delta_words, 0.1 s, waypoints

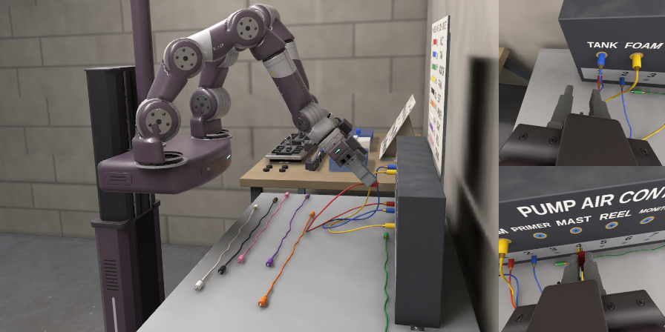R 292 330 1301, 66 71 -24, -26 -9 -96, 12. L 317 312 1527, 73 68 0, -25 26 -93, 29. Base. Camera 510, -1 21 98, 100 3 0

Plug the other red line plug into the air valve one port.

R right 15 close 12 L tipaway 0 B501500500
